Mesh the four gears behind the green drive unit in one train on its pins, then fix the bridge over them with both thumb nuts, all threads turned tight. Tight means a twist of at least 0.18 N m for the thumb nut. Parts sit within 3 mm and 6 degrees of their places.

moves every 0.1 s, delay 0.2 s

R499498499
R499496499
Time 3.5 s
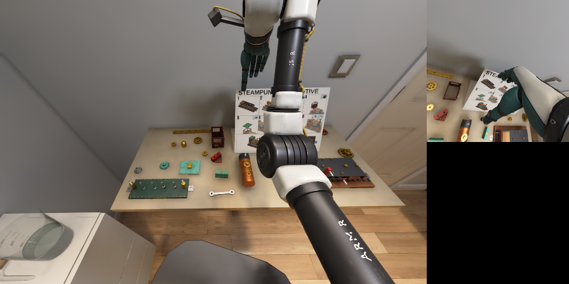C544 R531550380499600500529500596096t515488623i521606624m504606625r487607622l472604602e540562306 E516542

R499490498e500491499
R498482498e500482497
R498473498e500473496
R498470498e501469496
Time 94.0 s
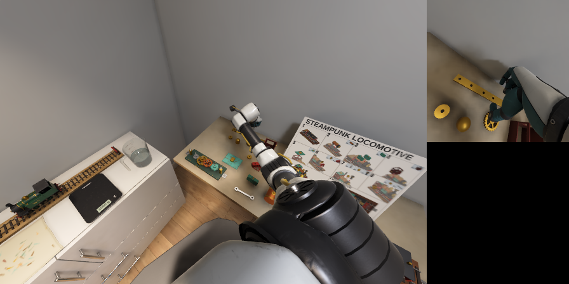C547 R559653418500600500555500583029t516515608i516574608m507543574r490540566l479539559e559611318 E466548

R504505500t500506498i501492497m500500498r500500498l500500499
R503505500501499501500t500501500i500499500m499500500r500500501l500500501
R503505499t501502500r500500501l500500501
R503505499m500500501r500500501
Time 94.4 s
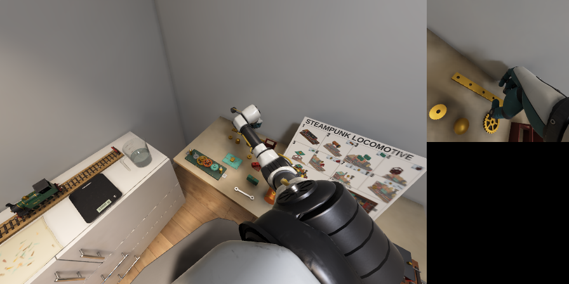C547 R560655419500600500554500584017t516523606i517567606m507543573r490540565l479539559e559611317 E466548

R502502499
hold
hold
hold
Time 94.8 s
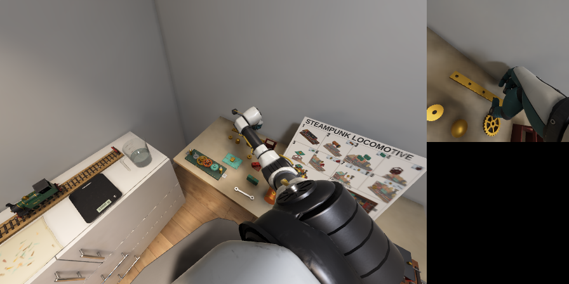C547 R561658419499600500554500584018t517524606i517570608m506543574r490540566l478539560e560612317 E466548

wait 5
R500498498
hold
hold
hold
R499506499
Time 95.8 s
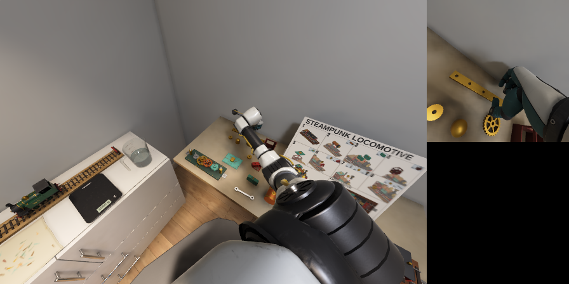C547 R561658419500600500554500584018t517524606i517570608m506543574r490540566l478539560e560612317 E466548

R498514499499500499500
R498520499
R498520499
R499518499
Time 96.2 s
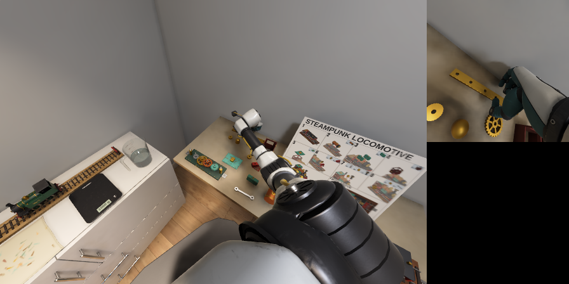C547 R561662419500600499554500584018t517524606i517570608m506543574r490540566l478539560e557612317 E466548

R499514499
R500507499
hold
hold
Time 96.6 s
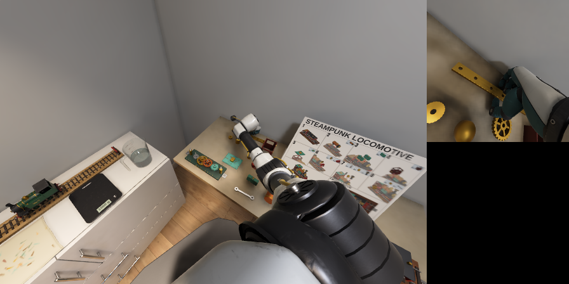C547 R561669419500600499554500584018t517524606i517570608m506543574r490540566l478539560e554613317 E466548

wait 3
R499499498
hold
R499500498
R500500499
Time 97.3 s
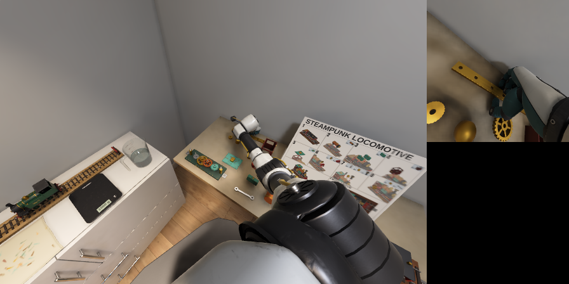C547 R561669419500600499554500584018t517524606i517570608m506543574r490540566l478539560e554613317 E466548

hold
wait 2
Rt500505500i500495500
hold
hold
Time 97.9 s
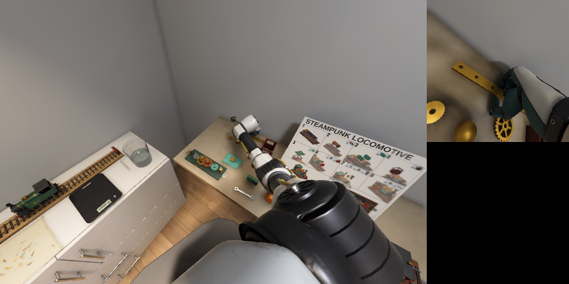C547 R561670419500600500554500584018t517524606i517569607m506543574r490540566l478539560e554613317 E466548

Ri501495500
Rt501502500
Ri500501500
Rt500502499i500497499
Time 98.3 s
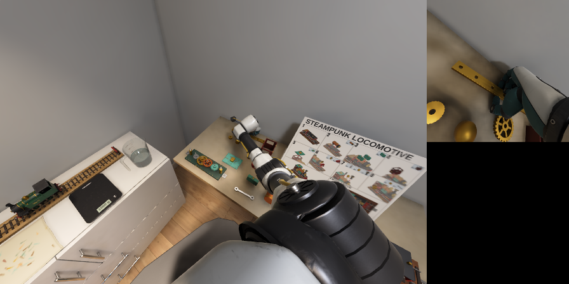C547 R561670419500600500554500584011t517529606i518565607m506543574r490540566l478539560e554613317 E466548

R499499498t501509495i502490495m500500498r500500497l500500498
Rt501516492i503483491m500500497l501500497
R500500499t502518491i504482490m500500497r500500497
Rt502519491i504481490m500500497r500500497l501501497
R500500499500501500500i504481489m500500497r500500497
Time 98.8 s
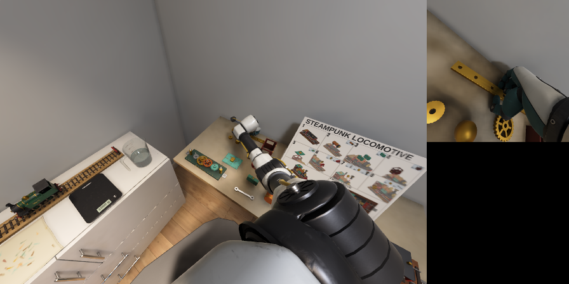C547 R561670419500600500554500584009t517530606i518563607m507543572r490540564l479539558e554613317 E466548

Rm500500497r500500497l500500498
R499500498t502519490m500500497r500500497l500500498
hold
Rm500500497r500501497l500501498
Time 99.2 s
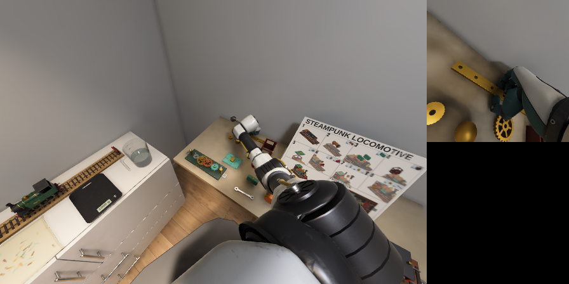C547 R561670419500600500554500584008t518530606i518563608m507543568r490540561l479540555e554613318 E466548

hold
R499498499
R500495499m500501498r499501499l500501498
R500492499
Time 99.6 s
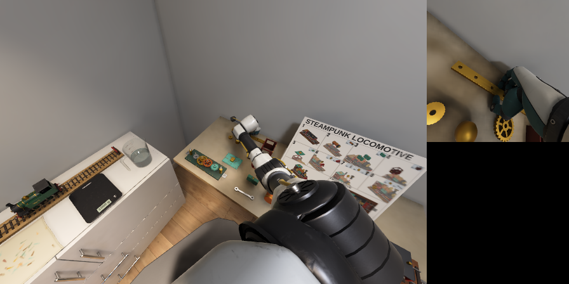C547 R561670419500600500554500584008t518530606i518563608m507543565r490541558l479541553e554613318 E466548

R500489499
R499486498i504481488m500501499r500501499
R500479498
R500470499
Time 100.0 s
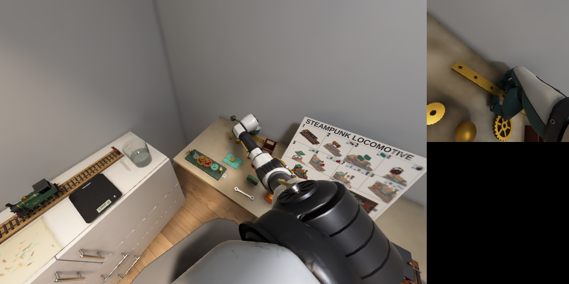C548 R560668419500600499554500584009t518530607i518562608m507544563r490542557l478542551e555613317 E466548

R498461499
R493455498
R482454498500502500500
R470458498500504500500
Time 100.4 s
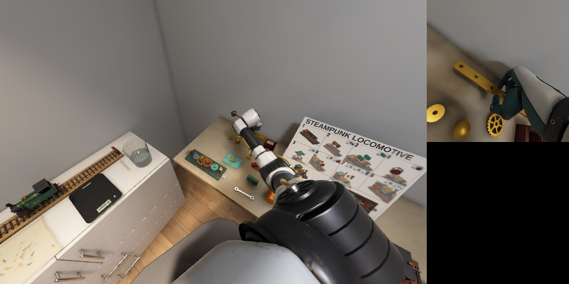C547 R560657419500600500555500584009t518530607i518562608m507545563r490542556l478542551e559611317 E466548

R460467499500506500500
R457475499500506500500
R460483498500506500500
R469487498500504500500
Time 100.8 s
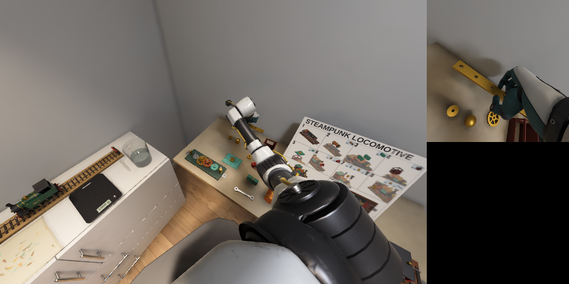C547 R548642419500600500559500581009t518530607i518562608m507545563r490542556l478542551e549611321 E466548

R483491498
R494495498500501500500
hold
hold
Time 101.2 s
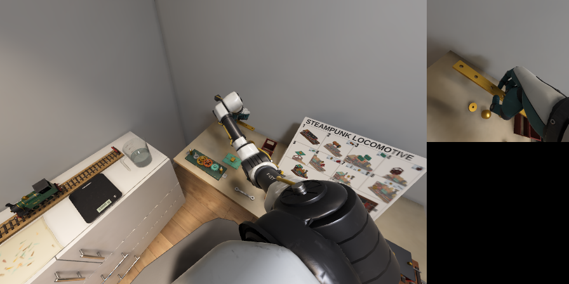C547 R538638419500600500563500578009t518530607i518562608m507545563r490542556l478542551e541610323 E466548

hold
R499497499 B497502502
B489507506
B477514512
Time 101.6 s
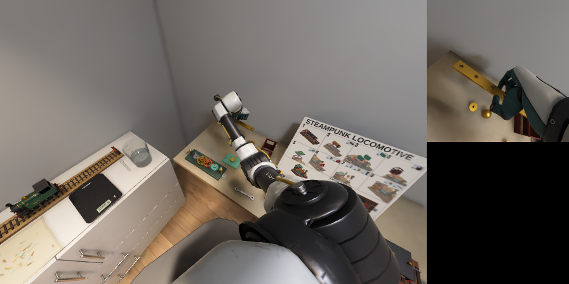C548 R538639419500600500563500577009t518530607i518562608m507545563r490542556l478542551e541610322 E466548

Rt500519489r500501500 B465520518
B456525524
B449529527
B447530528
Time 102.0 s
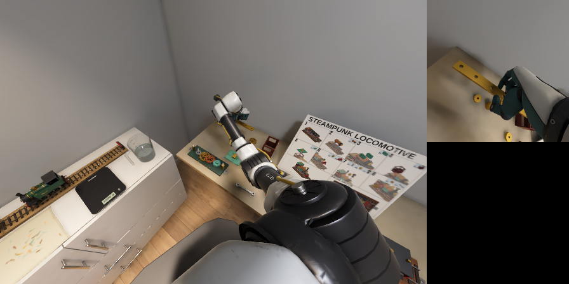C548 R538639417500600499563500577009t518530607i518562608m507545563r490543556l478542551e541611317 E466548

B448530528
B452528527
B458524523
B468519518
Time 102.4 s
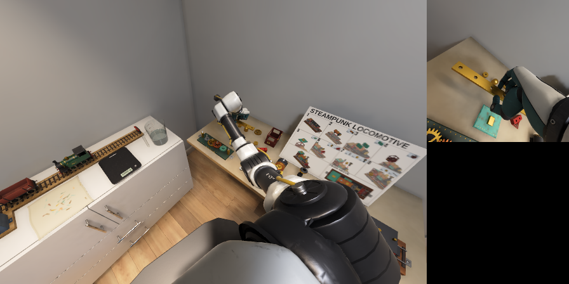C547 R538638419500600500563500577009t518530607i518563608m507545563r490543556l478542551e540610322 E466548

B480512511
B491505505
hold
hold
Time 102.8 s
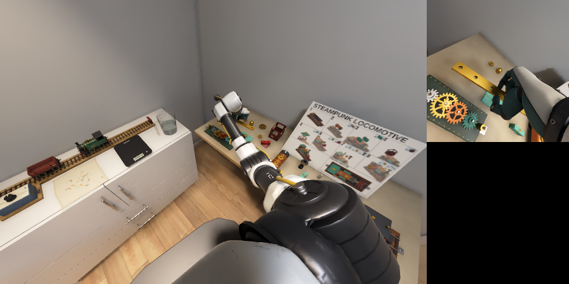C547 R539638420500600500563500577009t518530607i518563608m507545563r490543556l478542551e541610326 E466548

hold
hold
hold
hold
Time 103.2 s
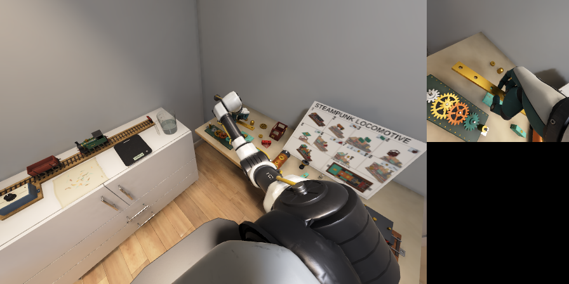C548 R538639418500600500563500577009t518530607i518563608m507545563r490543556l478542551e541610322 E466548

hold
hold
hold
hold
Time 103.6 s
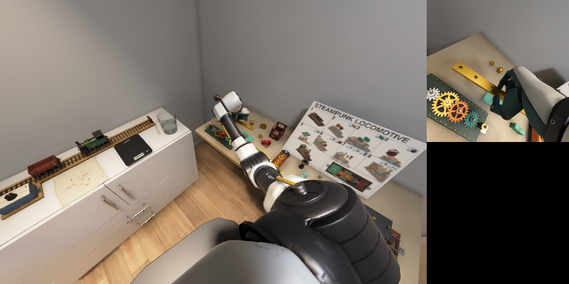C547 R538638419500600500563500577009t518530607i518563608m507545563r490543556l478542551e541610323 E466548

R489499497500501500500
R477502496501502500500
R464506495501503501500
R457509496501504501500
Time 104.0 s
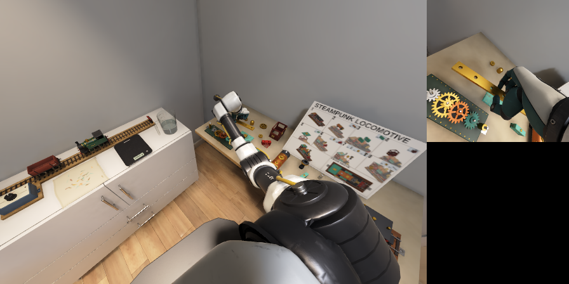C548 R536639418500600500564500577009t518530607i518563608m507545563r490543556l478542551e537611323 E466548

R458513496
R466516496500503500500
R480517497
R492515498
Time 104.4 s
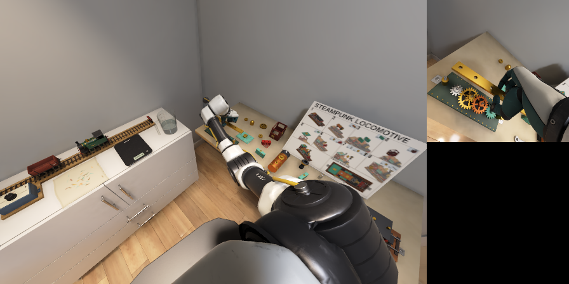C547 R521644418499600500567500574009t518530607i518563608m507545563r490543556l478542551e525611322 E466548

R500509498501500500500
hold
hold
hold
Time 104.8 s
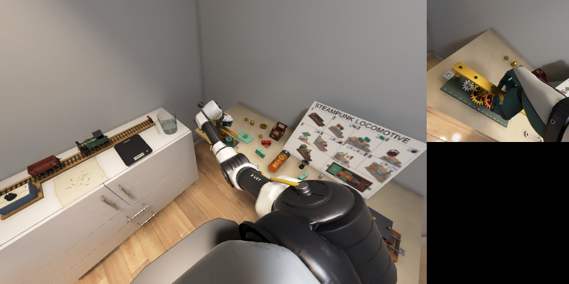C548 R518650417500600501568500573009t518530607i518563608m507545563r490543556l478542551e523611321 E466548

hold
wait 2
R500498499
R499500499500501500500
R499502498501502501500
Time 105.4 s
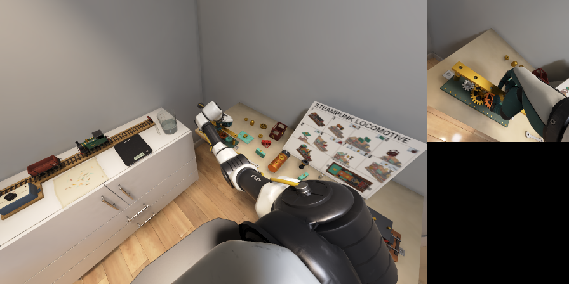C547 R517650417499600501568500573009t518530607i518563608m507545563r490543556l478542551e523611321 E466548

R498502498501503501500
R499503498t499519489i504480487
R499503499
R500504498
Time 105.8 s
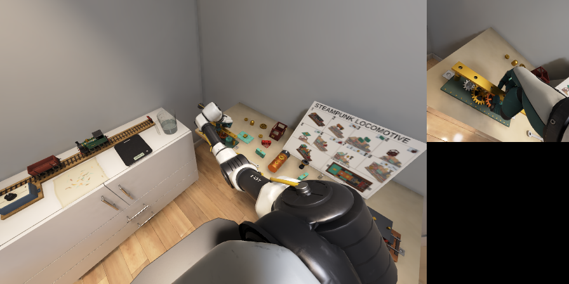C547 R517652417499600502570500571009t518530607i518563608m507545563r490543556l478542551e522611321 E466548

R500503498
R500503498
R500504499
R500504499t503518490
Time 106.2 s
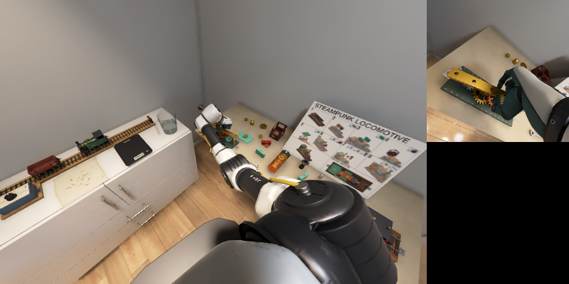C547 R517654417499600502570500571009t515531607i519563608m507545563r490543556l478542551e522611320 E466548

R500503499
R499503499
R500504498
R500497498
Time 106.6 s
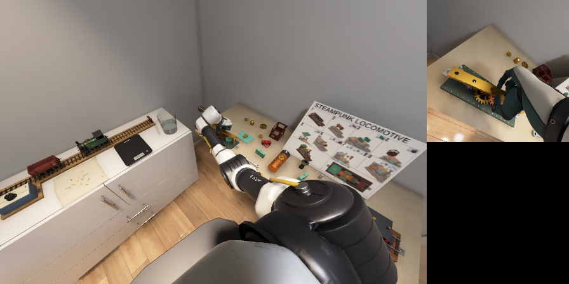C547 R517656417499600502570500571009t515531607i519563608m507545563r490543556l478542551e522611321 E466548

hold
hold
hold
hold
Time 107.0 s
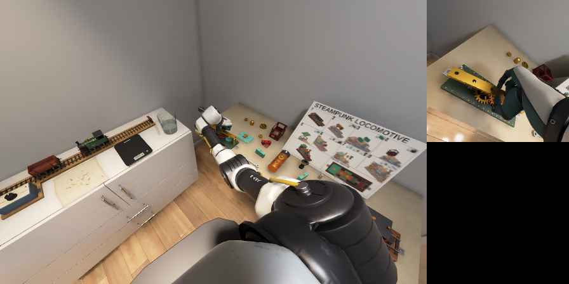C547 R517656418499600502570500571009t515531607i519563608m507545563r490543556l478542551e522611321 E466548

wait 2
R499499498t504518490
R499501498
R499503498
R500497499
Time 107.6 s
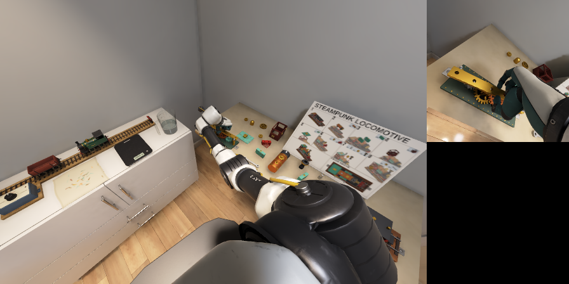C547 R517656417499600502570500571009t515531607i520563608m507545563r490543556l478542551e522611320 E466548

R500497498
hold
hold
hold
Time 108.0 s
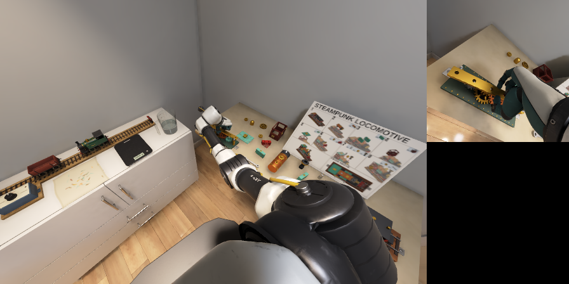C548 R517656417499600502570500571009t515531607i520563608m507545563r490543556l478542551e522611320 E466548

hold
R499495498t505519490
R499492498
R500490498
R500489498
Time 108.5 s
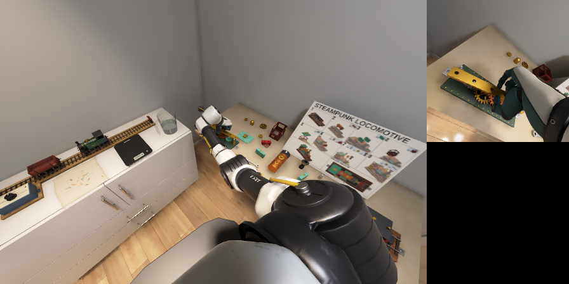C548 R517655417499600502570500571009t515531607i520563608m507545563r490543556l478542551e522611320 E466548

R500490498
R499490499
R500492499
hold
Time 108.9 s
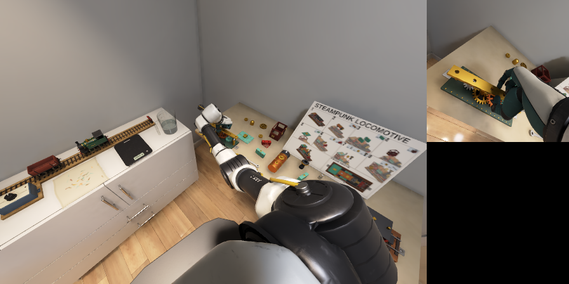C548 R517653417499600502570500571009t516531607i520563608m507545563r490543556l478542551e522611320 E466548

R500497498
hold
hold
hold
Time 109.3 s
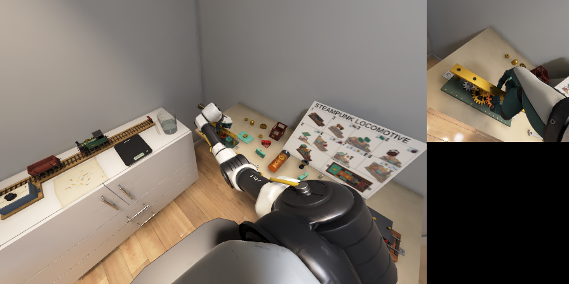C547 R517652417499600502570500571009t518530607i519562608m507545563r490543556l478542551e522611321 E466548

hold
hold
hold
R500498498500501500500
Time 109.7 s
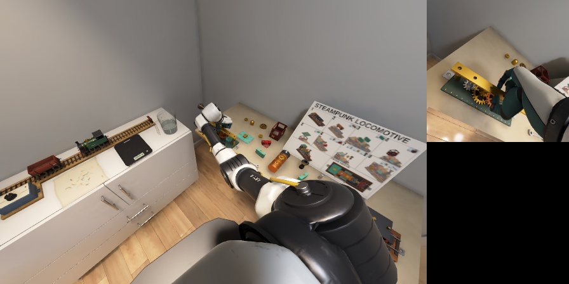C547 R517652417499600502570500571009t518530607i519562608m507545563r490543556l478542551e522611321 E466548

R501498498500502499500
hold
R500498499
hold
hold
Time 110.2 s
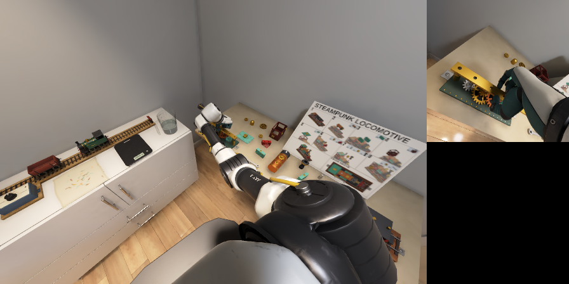C547 R517652417500600501572499570009t518530607i519562608m507545563r490543556l478542551e522611321 E466548

hold
hold
R500497498
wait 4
Rt504519489i503481488
hold
hold
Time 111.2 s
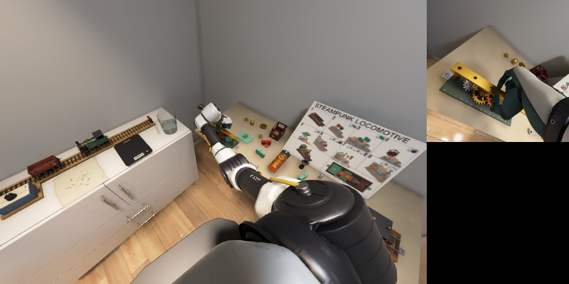C547 R517652417500600501572499570009t518530607i519562608m507545563r490543556l478542551e522611321 E466548

hold
R500499499
R500500499
R500501498
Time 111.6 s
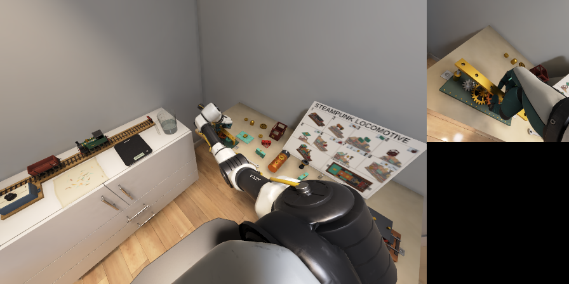C547 R517652417500600501572499570009t521530607i518562608m507545563r490543556l478542551e522611321 E466548

R500501498t500520489
R500502498
R500497499
hold
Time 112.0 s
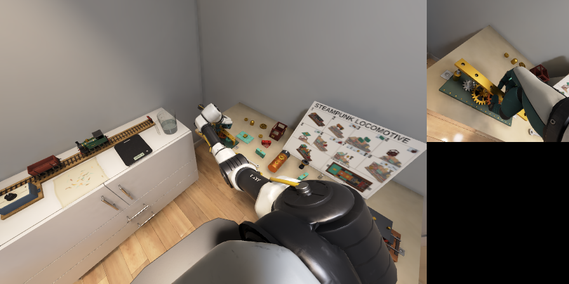C547 R517653417500600502572499570009t521530607i518562608m507545563r490543556l478542551e522611321 E466548

R500498499
hold
hold
hold
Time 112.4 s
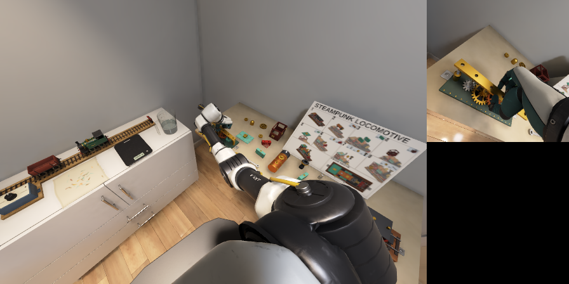C547 R517653417500600501572499570009t521530607i518562608m507545563r490543556l478542551e522611321 E466548

hold
R500497498t499520489
R500496498
R500495498499500500500
R499494499499500499500
R499493499499500499500
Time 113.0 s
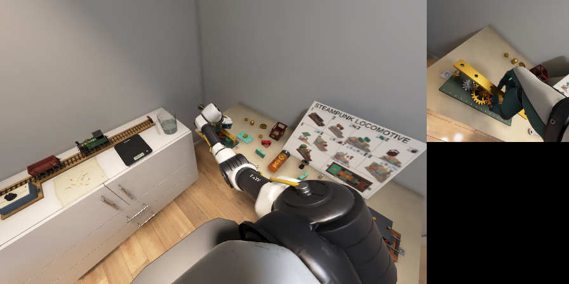C547 R517653417499600501572500570009t520530607i518562608m507545563r490543556l478542551e522611321 E466548

R499494499499500499500
R500495499499500499500
hold
hold
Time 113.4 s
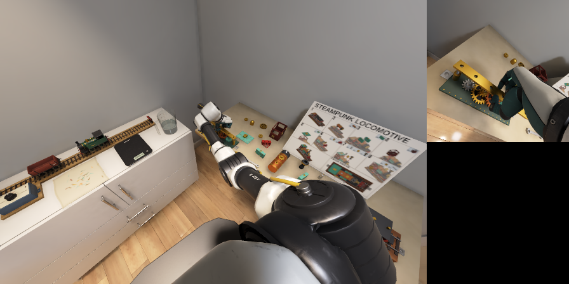C547 R517652417501600499572500570009t520530607i518562608m507545563r490543556l478542551e521610322 E466548

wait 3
Rt498520488
hold
hold
R500498498500499500500
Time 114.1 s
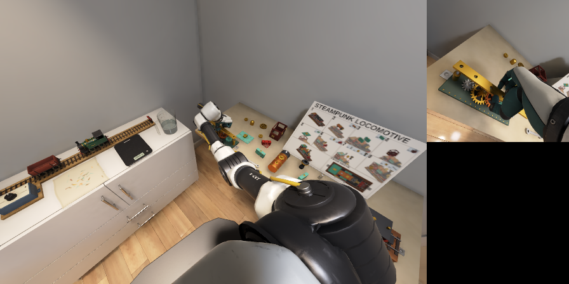C547 R517651417501600499572500570009t519530607i518562608m507545563r490543556l478542551e521609322 E466548

hold
R500497498500497500500
R500497499501496500500
R500497499501496500500
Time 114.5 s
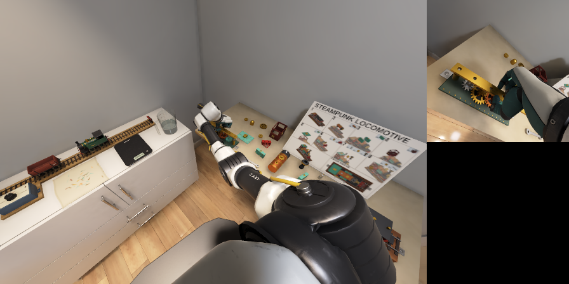C548 R517652417501600499570500571009t518530607i518562609m507545563r490543556l478542551e521610322 E466548

R500497498500496500500
R499497498500497500500
R499498498500498500500
hold
